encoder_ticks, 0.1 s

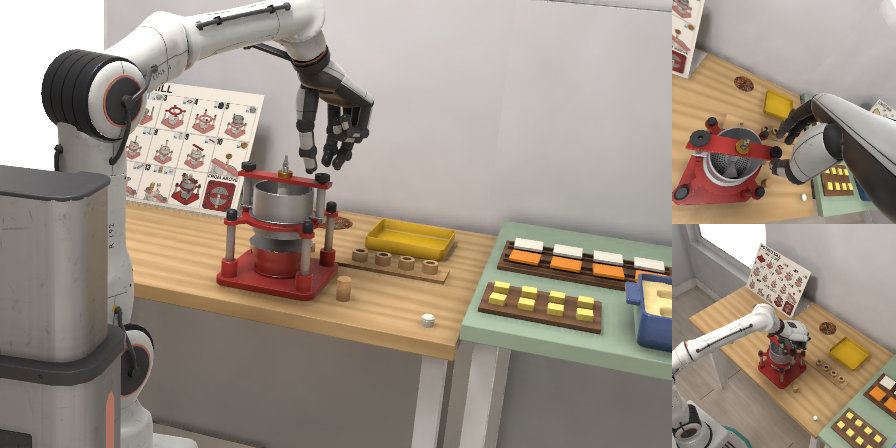R joints 24 -7 90 -22 71 -15, 551 -208 240, 0 0 -100, 88 -47 0, 39, tips 21 36 177, 34 97 178, 9 96 178, -14 57 94, -31 56 84. Torso joints 285. Base. Camera -944 -441 596, 95 13 -30, 16 -98 8
2325,1968,3069,1798,2854,1872,39,21,36,177,34,97,178,9,96,178,-14,57,94,-31,56,84,285,0,0,2048

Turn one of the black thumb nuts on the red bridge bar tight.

2331,1974,3033,1843,2891,1764,40,22,36,177,34,97,178,9,97,178,-14,57,94,-30,56,85,285,0,0,2048
